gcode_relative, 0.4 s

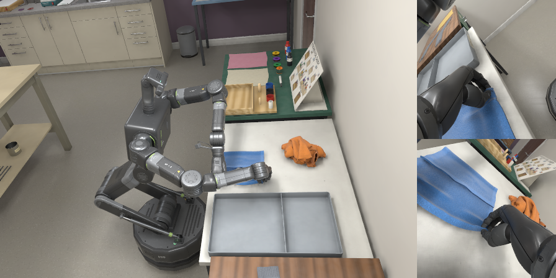R 627 -160 15, 1 8 -100, 3 100 8, 0, tips 17 43 121, 22 58 125, 4 55 124, -13 53 122, -28 55 109. L 408 -167 15, -1 4 -100, -8 100 4, 0, tips 15 -45 121, 19 -59 125, 5 -57 124, -13 -54 121, -28 -56 109. Base. Camera 751 -1432 1305, -21 76 -61, 98 17 -13

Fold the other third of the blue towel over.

T1 G91 G1 X0.2 Y-0.3 Z0.1 A0.0 B0.0 C0.0 S0.6
T1 M100 (thumb) 0.3 1.2 -0.6
T1 M100 (index) -0.1 -1.0 0.4
T1 M100 (middle) -0.2 -1.3 0.0
T2 M100 (thumb) 0.1 -1.4 0.1
T2 M100 (middle) -0.5 1.2 0.5
T2 M100 (ring) -0.1 1.0 0.2
T2 M100 (little) -0.1 1.2 0.0
